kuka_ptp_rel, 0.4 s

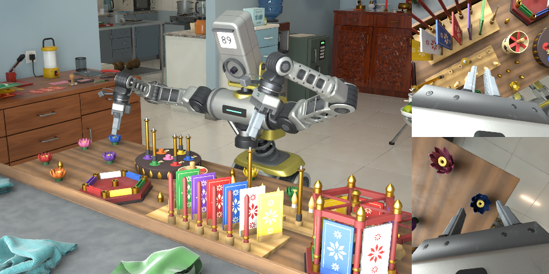R joints 143 96 -120 119 -95 108 -111, 327 -452 66, 14 -15 -98, -73 -68 0, 70. L joints 146 61 -118 82 -62 94 -14, 457 359 239, 30 -21 -93, -58 -81 0, 17. Torso joints 224. Base. Camera 1665 1307 680, -70 -66 -29, -68 73 -1

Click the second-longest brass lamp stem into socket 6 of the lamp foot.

R: PTP_REL {A1 0.05, A2 -0.11, A3 0.06, A4 -0.05, A5 0.10, A6 0.09, A7 0.03}
L: PTP_REL {A1 -1.18, A2 2.53, A3 -2.34, A4 -15.52, A5 -2.41, A6 2.69, A7 -15.39}
